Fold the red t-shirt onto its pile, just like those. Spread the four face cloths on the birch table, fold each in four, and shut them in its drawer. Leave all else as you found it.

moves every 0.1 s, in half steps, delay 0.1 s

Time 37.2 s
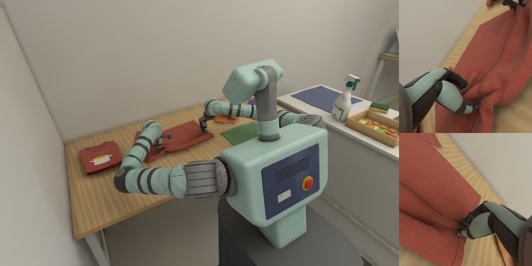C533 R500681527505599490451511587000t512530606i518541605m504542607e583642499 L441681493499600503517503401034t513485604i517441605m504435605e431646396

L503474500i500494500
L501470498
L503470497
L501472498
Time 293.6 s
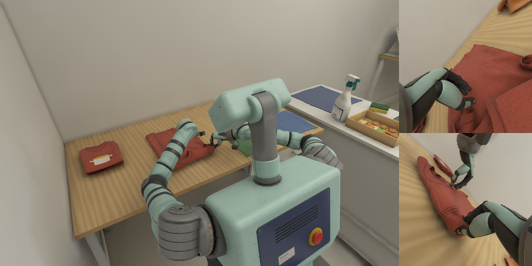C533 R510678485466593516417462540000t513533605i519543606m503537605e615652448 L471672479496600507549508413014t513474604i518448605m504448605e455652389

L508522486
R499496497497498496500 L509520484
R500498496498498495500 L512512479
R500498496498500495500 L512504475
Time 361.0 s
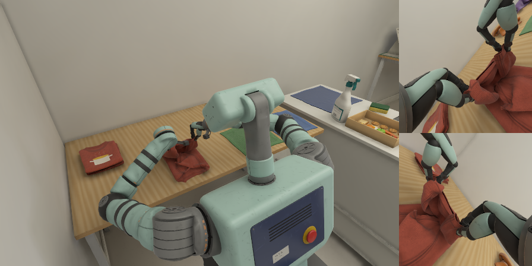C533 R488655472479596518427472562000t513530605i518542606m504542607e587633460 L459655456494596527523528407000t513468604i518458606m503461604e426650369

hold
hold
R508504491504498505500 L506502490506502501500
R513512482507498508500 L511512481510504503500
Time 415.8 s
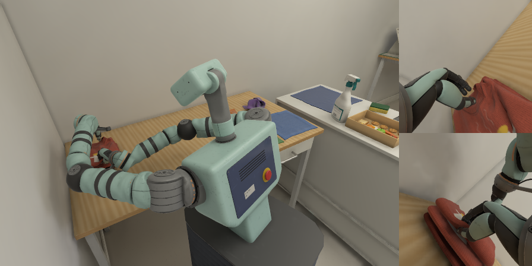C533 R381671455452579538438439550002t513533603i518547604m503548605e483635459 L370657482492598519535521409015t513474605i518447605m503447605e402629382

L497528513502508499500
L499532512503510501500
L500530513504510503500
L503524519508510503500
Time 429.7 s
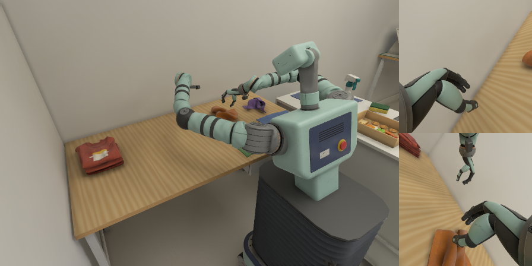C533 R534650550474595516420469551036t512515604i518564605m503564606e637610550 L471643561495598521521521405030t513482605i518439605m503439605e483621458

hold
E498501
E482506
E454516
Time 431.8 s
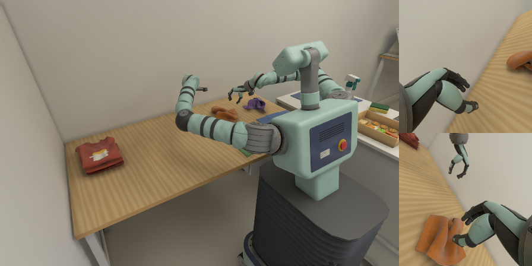C533 R546651561479597513418475552034t513516604i518563605m503562606e648610551 L483647559496598518517519403034t513484605i518437605m503437605e482622456

R554502549496500494500 L554514487496508498500
R554502549496502494500 L554514487496508498500
R551502548496502494500 L554514487498506499500
R548500544497500492500e524492496 L550512488498506499500
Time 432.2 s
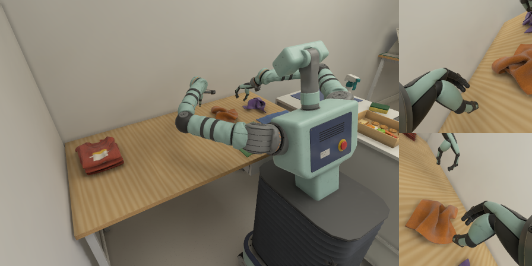C533 R558652573483598510418480553034t513516604i518563605m503562606e658609551 L495651557498599516512516402034t513484605i518437605m503437605e482624455

R544500542496500494500 L544512490496506500500
R537500535498500495500 L537510491496504498500
R530500527500500496500 L532506493498504499500
R517498515499500497500 L518502495
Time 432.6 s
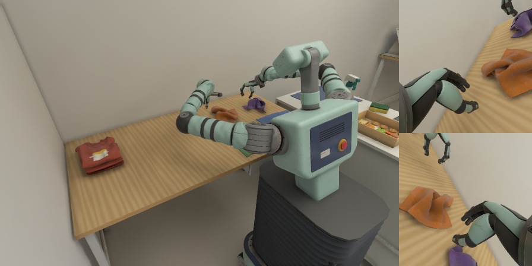C533 R567653582488599508417485553034t513516604i518563605m503562606e664608550 L504654555499599514509514401034t513484605i518437605m503437605e482625456

hold
hold
hold
hold
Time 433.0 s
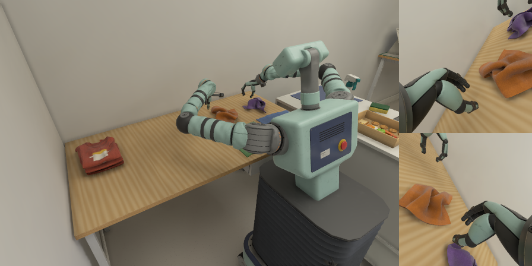C533 R569653583488599508417486553034t513516604i518563605m503562606e666608550 L506654555499599514508514401034t513484605i518437605m503437605e483625456

hold
L499498497
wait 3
R495498502503494499500t500499500i500501500m500501500 L514496498500494500500t500501500i500499500m500499500
R487498505505488498500 L528498497500488500500
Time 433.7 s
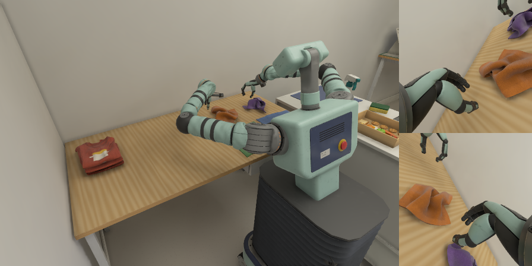C533 R569653583488599508417486553034t513516604i518563605m503562606e666608550 L505654555499599514508514401034t513484605i518437605m503437605e483625456

R483500508506486496500 L537500497498484499500
R481500509507482494500 L542500499498480499500
R479502508507480494500 L547502499498478499500
R477504507506478496500 L547506499498478499500
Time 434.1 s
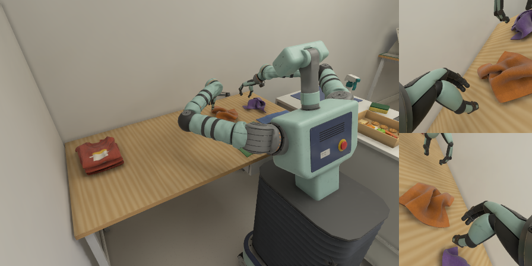C533 R565653585491599511411487543036t512515604i518564605m503563606e661610551 L513655555497599513520513403036t513485605i518437605m503436605e485624460

R476508509506478496500 L547510499498476499500
R473510510507476494500 L547512499496474498500
R474512508507474494500 L545514499496474498500
R474516508507474494500 L542518499496474498500
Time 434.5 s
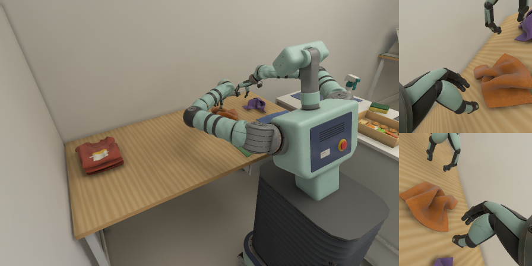C533 R559656588492599513404489526036t512515604i518564605m503563606e654613552 L523658555496599510538511408036t513485605i518437605m503436605e490624467

R474518508505474494500 L542520499495472497500
R474520508505474494500 L539522500495472497500
R473522505504474495500 L535522501495474497500
R474528504504474495500 L533526500495474496500
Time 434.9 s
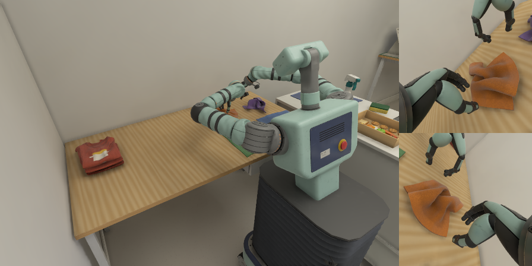C533 R553661590494599516400493505036t512515604i518564605m503563606e645619552 L532663555496600506557507418036t513485605i518437605m503436605e498624476

R474538504503474493500 L529534500495472496500
R477550503503474493500 L526538501495474496500
R482552501503482495500 L518540499495482496500
R490548498502490496500 L510540498497488497500
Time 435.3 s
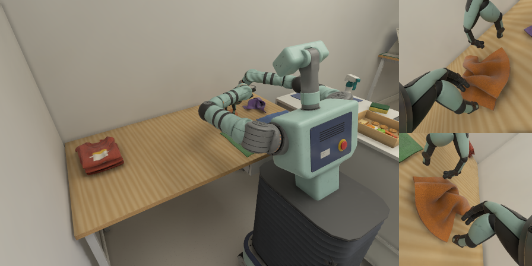C533 R548670592496599516401498484036t512515604i518564605m503563606e633626550 L539671556499600501572502431036t513485605i518437605m503436605e507626482

R497540497 L505536498
R502532496 L502532496
R502516496 L500518496
hold
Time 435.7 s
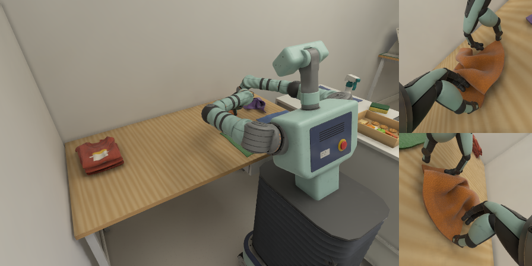C533 R546680592496599517402500480036t512515604i518564605m503563606e629631548 L540680556500600500576500435036t513485605i518437605m503436605e509630483

hold
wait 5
L501498498
R502498496 L501500498
R502500496 L502500496
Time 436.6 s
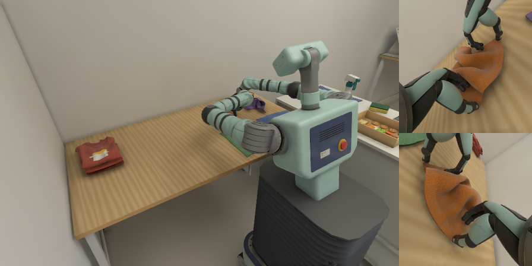C533 R546681592496599517402500480036t512515604i518564605m503563606e629632548 L540681556500600500576500435036t513485605i518437605m503436605e509631483

R502502496 L502500496
R502502496 L499500497
R502502496 L499500497
R501502498
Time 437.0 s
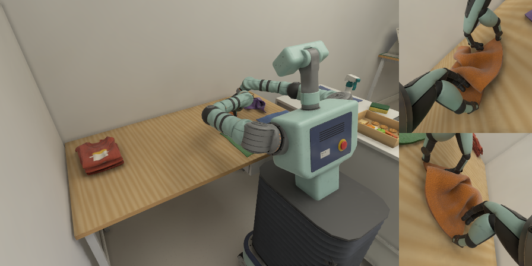C533 R546682592496599517402500480036t512515604i518564605m503563606e628632548 L540682556500600500576500435036t513485605i518437605m503436605e509632483

R501502498 L501500498
R501502498 L501500498
hold
R502502496
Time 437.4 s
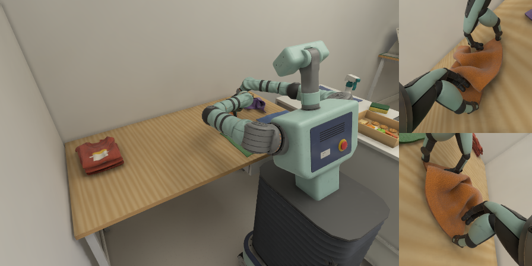C533 R546682592496599517402499480036t512515604i518563605m503563606e628633548 L540682556500600500576500435036t513485605i518436605m503436605e509632483

Rt501501500
hold
Rt500505500i500496500m500494500 L499498497t500494500i500505500m500505500
L499500497
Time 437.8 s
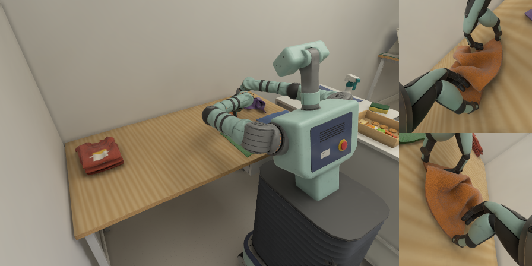C533 R546682592496599517402499480036t512515604i517563605m503563605e628633548 L540682556500600500576500435036t513485605i518437605m503436605e509632483

Rt500505500 Lt500494500i500505500m500505500
R503504499t500505500i500495500m500494500 L501500498t500494500i500505500m500505500
Rm500494500 Lt500495500i500505500m500505500
Rt500504500i500495500m500494500 Lt500495500i500505500m500505500
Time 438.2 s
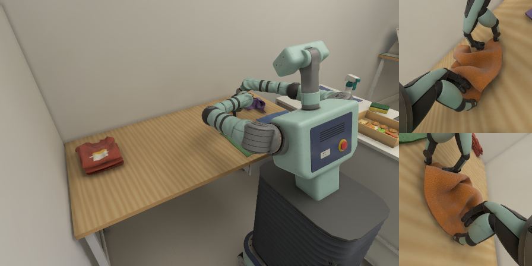C533 R546682592496599517402499480025t512520605i517560605m503556606e628633548 L540682556500600500576500435023t513478605i518442605m503442605e509632483

Rt501505500i500495500m500494500 Lt500494500i500506500m500505500
Ri500495500m500494500 L501502498t500494500i500506500m500505500
Rt501505500i500495500m500494500 Lt500494500i500506500m500505500
Rt500505500i501494500m500494499 Lt500494500i500506500m500505500
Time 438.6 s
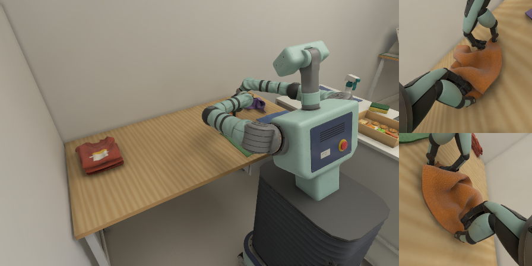C533 R546682592496599517402499480016t512524605i517556606m503549606e628633548 L540682556500600500576500435011t513472605i518448606m503448605e509632483

Rt500505500i501494500m500494499 Lt500494499i500506499m500505500
Rt500506500i500494500m500494500 Lt500493499i500507499m500505500
Rt500506500i500494500m500494500 Lt500492499i500507499m500506499
Rt500507500i500494500m500494500 L500500500t500497499m500506499
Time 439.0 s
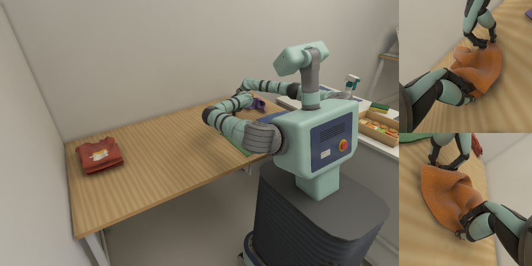C533 R546682592496599517402499480007t512528605i518551606m503543606e628633548 L540682556500600500576500435005t513469606i518453606m503452606e509632483

R504504500t500508499i500493499 Lt500489497i499507498m501504499
Rt501504499 Lt502475490i498515494m501509496
Rt502518494i499489496m502492496 Lt504463481i497522488m501512493
R503504497t504530486i499481491m502488493 Lt505461478i498525486m501513492
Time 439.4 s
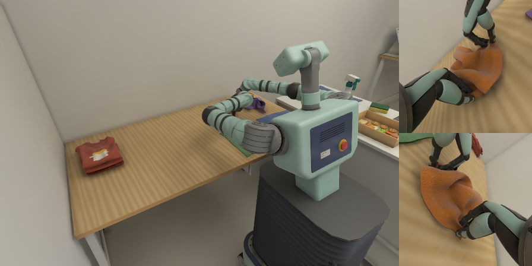C533 R546682592496599517402499480003t512528606i518547606m502541607e628633548 L540682556500600500576500435002t513468606i517454606m503454606e509632483

Rt506539478i498476487m502485490 L501502498t505462478m501513493
Rt505538479m501484490
R504502500
R504504500
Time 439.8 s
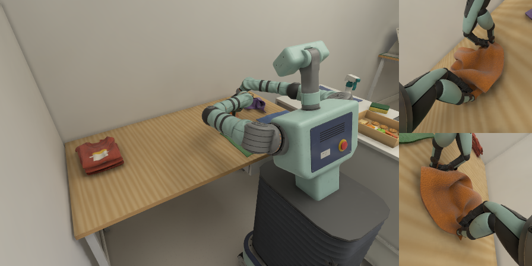C533 R546682592496598517402500480000t512531605i518544605m503542607e628633548 L540682556500600500576500435000t513467605i518454606m503455605e509632483

hold
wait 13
R505494498 L501492498500502500500
R508486497 L502484496
R506476496 L502476496502504501500
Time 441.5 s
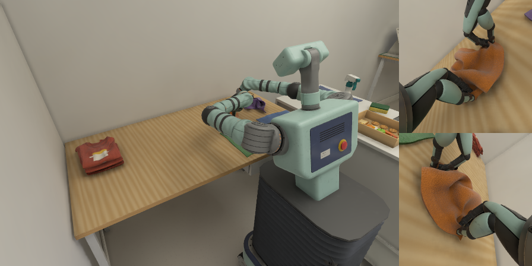C533 R546682592496599517402500480000t513532605i518544605m503541607e628633548 L540681556500600500575500434000t514467605i518454606m503455605e509632483

R505468494 L500470496503506503500
R508466493 L501468494
R508470493 L501468494502504501500
R507474494501500498500 L500472496502506501500
